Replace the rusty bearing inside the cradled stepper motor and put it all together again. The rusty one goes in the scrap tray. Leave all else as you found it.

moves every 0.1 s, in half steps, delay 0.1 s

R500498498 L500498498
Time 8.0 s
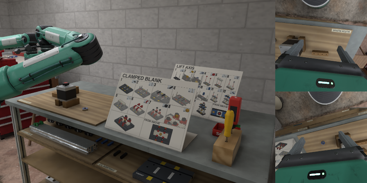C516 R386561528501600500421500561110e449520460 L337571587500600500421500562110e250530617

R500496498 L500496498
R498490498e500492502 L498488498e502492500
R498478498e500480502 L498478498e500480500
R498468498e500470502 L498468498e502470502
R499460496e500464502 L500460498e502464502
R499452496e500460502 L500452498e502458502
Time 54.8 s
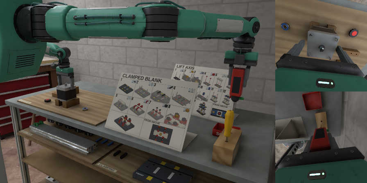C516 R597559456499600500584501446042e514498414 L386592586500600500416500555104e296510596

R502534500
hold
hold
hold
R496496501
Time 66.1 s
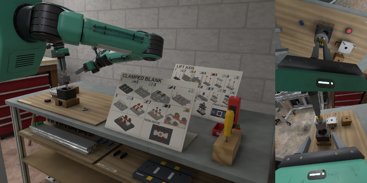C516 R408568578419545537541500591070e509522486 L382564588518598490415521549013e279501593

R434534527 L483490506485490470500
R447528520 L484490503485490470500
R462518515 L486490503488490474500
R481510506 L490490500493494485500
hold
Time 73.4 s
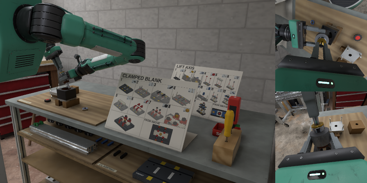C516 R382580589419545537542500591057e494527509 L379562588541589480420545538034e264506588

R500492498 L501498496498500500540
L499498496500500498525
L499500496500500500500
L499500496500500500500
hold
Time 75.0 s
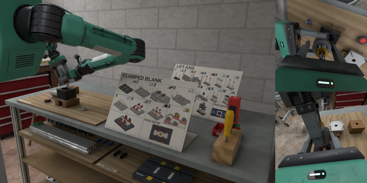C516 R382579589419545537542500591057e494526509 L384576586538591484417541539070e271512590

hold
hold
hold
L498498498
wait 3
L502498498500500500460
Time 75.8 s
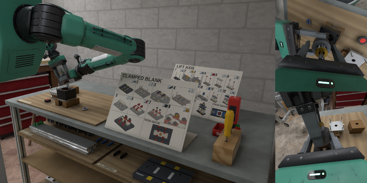C516 R382579589419545537542500591057e494526509 L384576586538591484417541539070e271512590

L502498498500500500460
L501496496500500498460
L501496496500500500490
L499496496500500500490
L501498496500500500490
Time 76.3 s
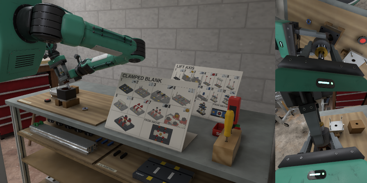C516 R382579589419545537542500591057e494526509 L384576586538591484417541539056e271512590

hold
hold
R500494498500500502511
hold
R501500494500500500500
hold
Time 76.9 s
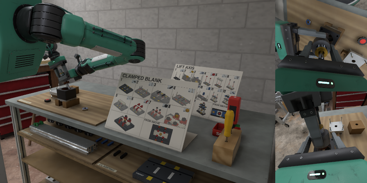C516 R383579589419544538542500591068e494527509 L384577586537591484417541539056e271512590

hold
hold
R498496498 L498488498
R494488499 L490472502e492480500
R492480500 L484454503
R493484497 L482448504
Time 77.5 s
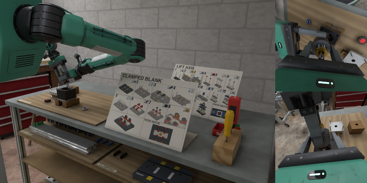C516 R382577590419544538542500591068e494525510 L383574587537591484417541539056e269509590

R495492497 L482448504
L488466503
L496482499
hold
hold
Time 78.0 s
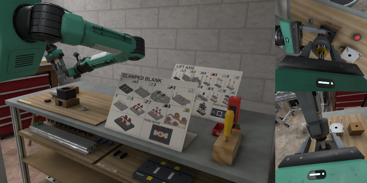C516 R381576590419545537542500591068e494524510 L380567588537591484417541539056e267507589

R499496496500500500460
R499496496500500500460
R499496496502500500460 L500492498502500498500
R499498496502500500460
R501498496500500500500
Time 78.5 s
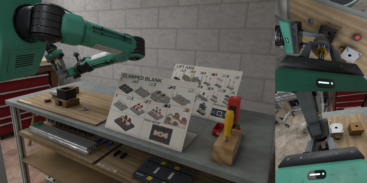C516 R381576590419544538542499591034e494524510 L380567588538591485417541539056e267507589

hold
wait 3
R503504495 L499492496
R505510495
R507510494
hold
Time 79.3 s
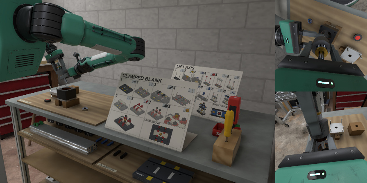C516 R381577590418544537541499591034e494526509 L380568588538591485417541539056e267507589

R505506495
hold
L498486498502506498500
R505508495 L498484498517540492500
R505510495 L498484498526564488500
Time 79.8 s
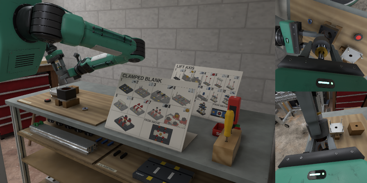C516 R382577590418544538542499591034e494526509 L381568588538591484423541550056e267507589

R507512494 L498484498507516496500
R507512494 L498484498479448509500
R507514494 L498484498462408515500e502490502
R509514494 L498484498458400515500e502488502
R509514494 L498482500458398515500e500494500
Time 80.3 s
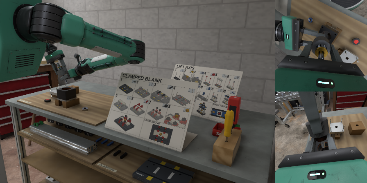C516 R382579589418543537541500591034e494528508 L381568587538591484408539500056e267507589

R509514494 L496482501464410514500e500494500
R509514494 L496484499492480502500e500492500
R511514493 L496484499523554491500
R511514493 L496482499540592485500
R509516494 L494482499540594485500
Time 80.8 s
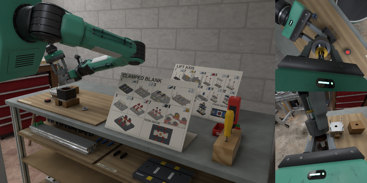C516 R383580589418543538542499591034e494529507 L381568587538591484411541519056e267507589

L494482501526562490500
L496482501
R507510494
L496482499502502500500
L496482499503508497500
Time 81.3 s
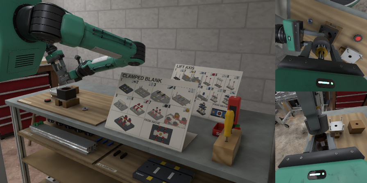C516 R383580589418543538542499591034e494530507 L381568587538591484417541538056e267508589

L496482499519542492500
R509512494 L496482501528566490500e502492502
L496482501507516496500e502488502
R509512494 L498482498477448509500
R507512494 L496482499462408515500
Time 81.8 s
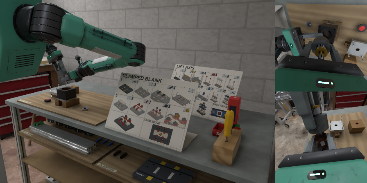C516 R383581589418543537541500591034e494531507 L381568587538591484417541539056e267507589

R507512494 L496482501459398517500
R507512494 L496482501459398517500e504494501
R509512494 L496482501464412514500e504490501
L496484499492478502500e502494500
R509510494 L494484499523552491500e502498500
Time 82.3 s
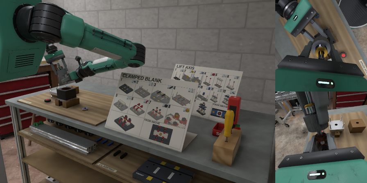C516 R384582589418543538542500591034e494531506 L381568587539591484408536482056e267507589

R507510492 L494484499540592485500e500496500
R507510494 L494482501540594485500e504494501
R507510494 L496482501526560490500
L496484501511524495500
hold
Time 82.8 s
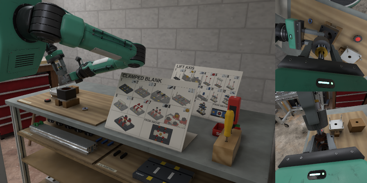C516 R384583589418543538542499591034e494532506 L381568587538591484417542538056e267507589

hold
L496482499519542494500
R507510492 L496482499530568489500
L498484498507518496500
R507510494 L498484500477446509500e502492502
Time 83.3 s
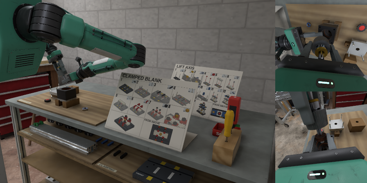C516 R384583588418543537541500591034e494532505 L381568587538591484427540555056e267508589

R507510494 L496482501462408515500e502486502
R507512494 L496484501459398517500
L496484499459398517500
R507510494 L496484501465410516500
R507510494 L494484501493480504500
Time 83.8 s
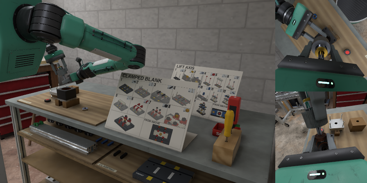C516 R384584588418543537541500591034e494533505 L381568587538591484409534474056e267507589

R509510494 L494486501523554491500e500496500
R508512492 L494484499540590485500e500494500
L496484499542592485500e504494501
L496484501526562490500
L496484501511524495500
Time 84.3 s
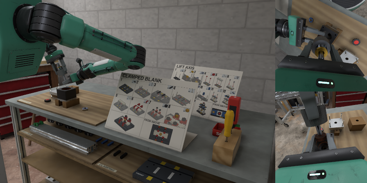C516 R385585588418543538542499591034e494534505 L381568587538591484417542536056e267507589

hold
hold
R507510492 L496484501519542494500
R507512492 L496484501530570489500
R508512492 L498484500509518496500
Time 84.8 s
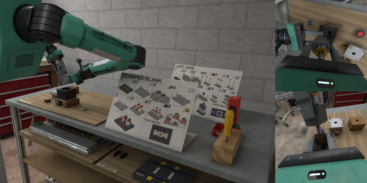C516 R385585588418543538542499591034e494534504 L381568587538591484434539564056e267508589

R509512494 L498482500479446509500e502490502
R509514494 L496482501462406515500e504488501
R509514494 L496482501459398517500e498490500
R508514492 L494484501459396517500e500494500
R508514492 L494484501465412516500e502490502
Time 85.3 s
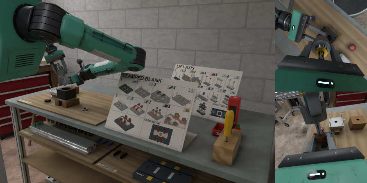C516 R385587588418543537541500591034e494536503 L381568587539591484409536481056e267507589

R511514493 L494484501493478504500
R511514493 L494482501525554492500
R511516493 L494482501540592485500
R510514492 L494482501540592485500
L494482501526560490500
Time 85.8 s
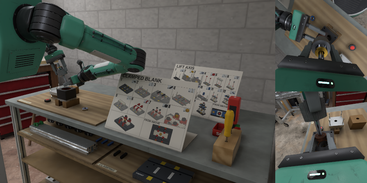C516 R386588587418543538542500591034e494537502 L381568587538591484415542533056e267508589

L496482501512524497500
R507508494 L496484501504506499500
hold
hold
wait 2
R498496498
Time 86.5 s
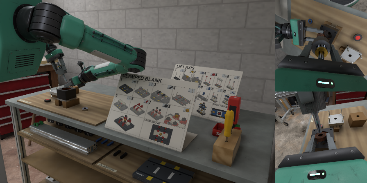C516 R387589587419545537542500591034e495537502 L380567588538591484418541539056e266508589

L499494496
hold
L499494496
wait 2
R521482483 L500472498e507486503
R542466468 L500452498e505476503
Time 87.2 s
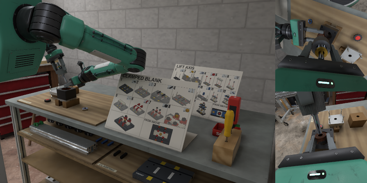C516 R390587586419545538542500591034e496536501 L380564588538591484418541539056e266507589

R546444449 L501442496e500476502
R537432436 L501450494e502484502
R546436441499494494500 L501466496e507486503
R564456455495490487500
R586476473492486481500e530458459
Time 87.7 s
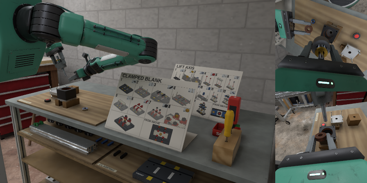C516 R402574574420549535539499592034e508522488 L381557587538591484418541539056e266502589

R603490485491484479500e523466464 L498494500
R610498490491482477500e518468471
R613498491493484477500e514468479
R611498492492484475500
R611498492492484475500
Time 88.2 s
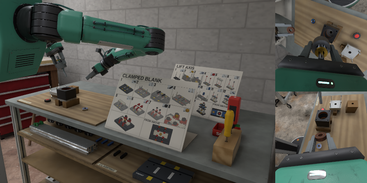C516 R431573571428566520526499597034e513513480 L381557588538591484418541539056e266502589

R611498492494482475500
R611498492496482474500
R613498493496484474500e503470503
R613498493497484476500
R613496493496484474500
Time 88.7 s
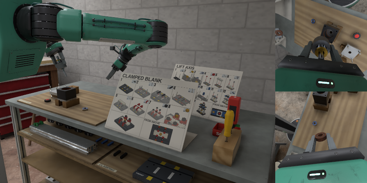C516 R461573570442581507511499599034e515506477 L381557587538591484418541539056e266502589

R613496493498484474500
R611496494498484474500
R611498494498484474500
R614496495500482473500e497482513
R614498495503482475500e497482513
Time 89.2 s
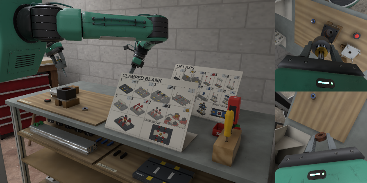C516 R491572569462592499495500600034e515501477 L381557587538591484418541539056e266503589

R614496495503484475500
R614494495502484473500
R616494495502484473500
R614496497505484474500
R612496498505484474500
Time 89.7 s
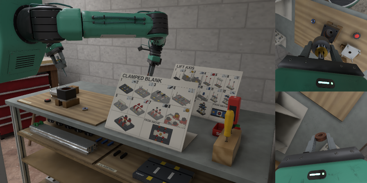C516 R522571569483599497481500598034e515499479 L381557587538591484418541539056e266503589

R610494498507484474500e494494520
R590494498505486478500e494494518
R567494497504490483500e495496515
R534498498
hold
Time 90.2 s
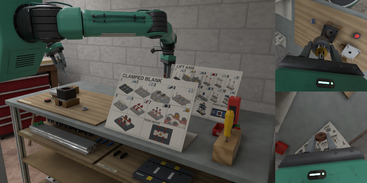C516 R544570569500600500471500596034e515497480 L381557587538591484418541539056e266502589

hold
hold
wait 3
R496496499 L496492499
hold
hold
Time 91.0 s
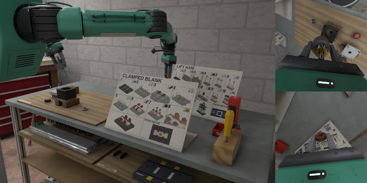C516 R543570569500600500471500596034e514497481 L381557588538591484418541539056e266502589

hold
B500499499
B502493490
B504481475
B506467458
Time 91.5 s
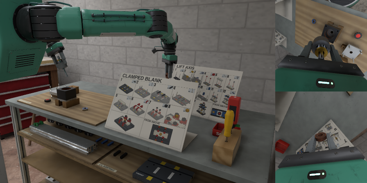C516 R548569563501600499474501597034e519497475 L386557587538591483419542541056e274502591

R514506491502500502500 B508456445
B509449436
B509447433
B509450436
B508458445
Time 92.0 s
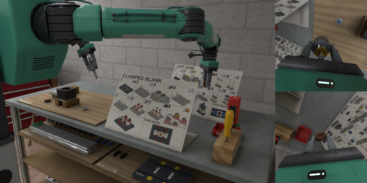C516 R595571509499600500496500600034e543497430 L442557568532591475430541559056e330502599

B506469458
B503482476
R487492507
hold
hold
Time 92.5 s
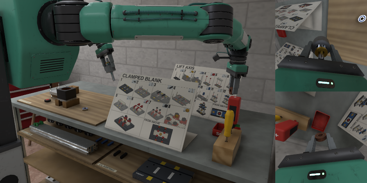C516 R605570488500600500504500600034e549497414 L458557559531591472435541564056e350502598

hold
hold
hold
hold
hold
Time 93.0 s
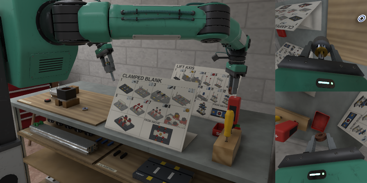C516 R606571488500600500504500600034e549497414 L459557559530591473435541564056e351502599

hold
hold
R497518497499508494500
R497540495499518488500
R497556495498524484500
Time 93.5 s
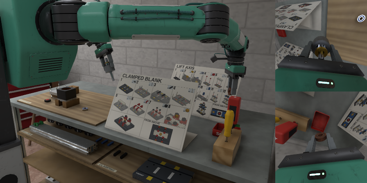C516 R606575488504600499510500599034e549499413 L458557559531591472435541564056e351502599

R497562495496528482500
R495572495496526482500
R495582495497524484500
R497584495497518488500
R497582497498512492500
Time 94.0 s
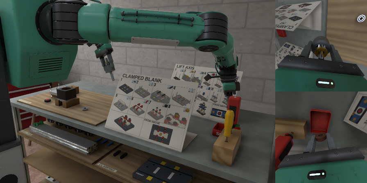C516 R606597487518598494533500595034e549506416 L458557559531591472435541564056e351502599

R497580497
R497578497
R498570498
R496564499
R496548499
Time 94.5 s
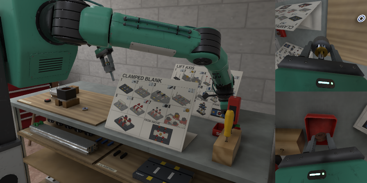C516 R606617487519598494534500594034e547517423 L458557559531591472435541564056e351502599

R497530497
R498512498
hold
R495504497498500500500
hold
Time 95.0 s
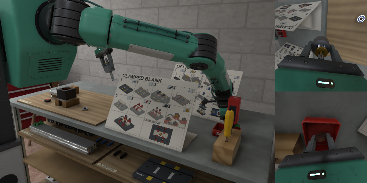C516 R606619487519598494534500594034e547519424 L458557559531591472435541564056e351502599

hold
R495504497500500500510
hold
R498500498
hold
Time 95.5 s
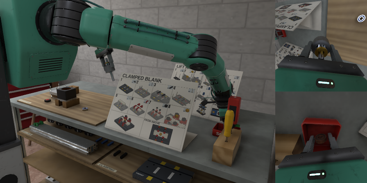C516 R606621487519598493534500594044e546520425 L458557559530591472435541564056e351502599

R498490498
R497466497e504480501
R498436498
R498408500
R496392501
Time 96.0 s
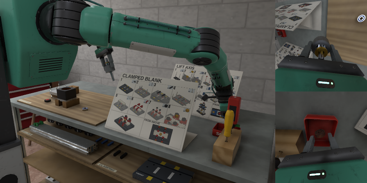C516 R606609487519598493534500594044e548512421 L458557559531591472435541564056e351502599

R498384498
R498386498
R498384498
R498390500
R498404498
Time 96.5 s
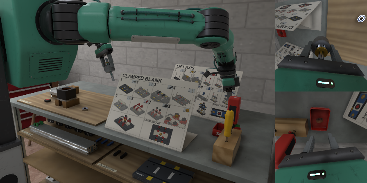C516 R606577487519598493534500594044e549499412 L458557559531591472435541564056e351502599

R498428498
R498460498e499482506
Re501492512
hold
R498498498
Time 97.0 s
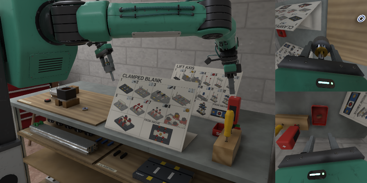C516 R606570487519598493534500594044e549495411 L458557559531591472435541564056e351502599

hold
hold
B499503504
B497513516
B493528534
B490541550
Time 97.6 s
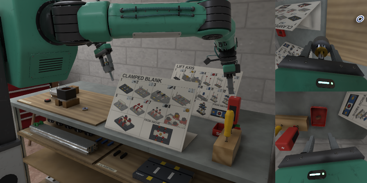C516 R603571494518598494531500595044e546495421 L453557562531592474433540562056e338502599

B486550561
B485554566
B485553565
B487548559
B490538547
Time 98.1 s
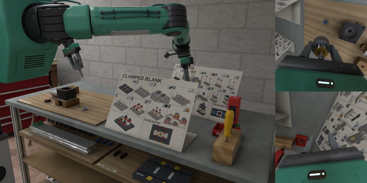C516 R554569557521598498507500600044e522495467 L392557586537591482420542544056e279502594

B494525533
B497510514
hold
hold
hold
